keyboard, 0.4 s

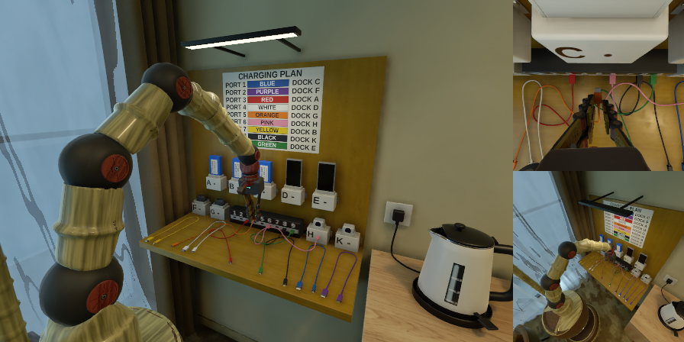R -9 454 957, 8 98 17, 91 0 -41, 15. Base. Camera 552, 0 26 97, 100 0 0

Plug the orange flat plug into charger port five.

> d9 f41 w16 x14
